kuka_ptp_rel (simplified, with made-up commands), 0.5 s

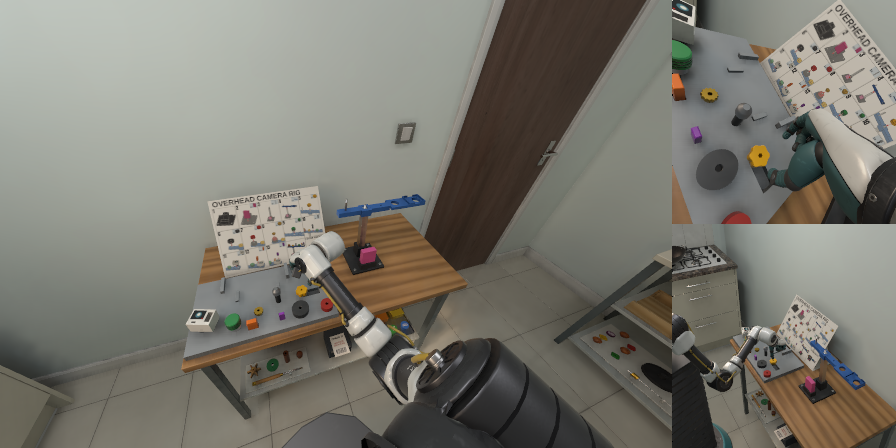R joints 16 19 102 23 -78 -5, 516 -311 96, 1 -1 -100, 98 17 1, 35, tips 15 13 124, 15 81 125, 6 44 74, -10 40 66, -21 39 59. Torso joints 356. Base. Head -41 36. Camera 73 -62 710, 59 -53 -61, -66 -75 2

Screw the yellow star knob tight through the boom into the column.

PTP_REL {A1 -0.78, A2 0.78, A3 -1.74, A4 6.80, A5 1.02, A6 -9.75}
